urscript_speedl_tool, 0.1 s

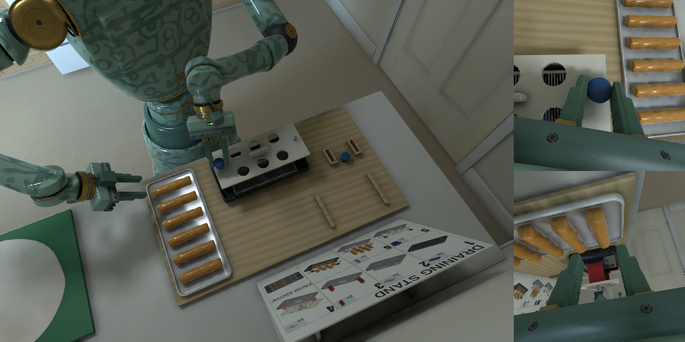R -328 815 364, 66 70 28, -40 0 92, 39. L -117 772 412, 10 77 -62, -99 0 -16, 26. Base. Camera 912, -2 89 45, 100 3 0

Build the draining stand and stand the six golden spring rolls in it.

speedl(in_tool([0.000, 0.000, 0.000, 0.00, 0.00, 0.00]), a=5) # right
rq_move(165) # right
speedl(in_tool([-0.020, 0.001, 0.026, 0.00, 0.00, 0.00]), a=5) # left
rq_move(255) # left
set_base([0.000, 0.000, 0.00])
